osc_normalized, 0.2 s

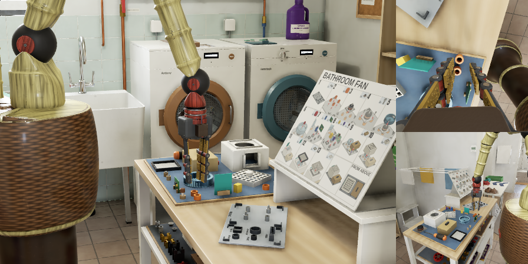R 357 -356 86, -1 0 -100, -99 15 1, 31. Base. Camera -640 -1631 616, 60 76 -24, 78 -62 0

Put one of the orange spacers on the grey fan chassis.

[0.029, 0.009, -0.117, 0.003, -0.001, -0.019, 0.52, 0.000, 0.000, 0.000]
